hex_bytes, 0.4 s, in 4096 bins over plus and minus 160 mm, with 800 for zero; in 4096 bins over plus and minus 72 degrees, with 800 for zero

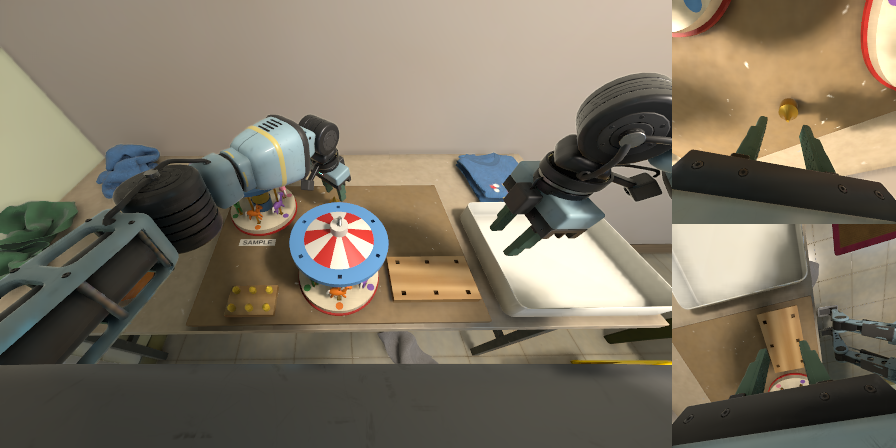R 299 322 227, 0 100 0, 1 0 -100, 43. L -1 463 489, 18 97 16, -71 2 71, 46. Base. Head 0 51. Camera 536, 0 78 62, 100 0 0

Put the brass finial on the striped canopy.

8008008008008008009CD838819876800800800950800800800800800
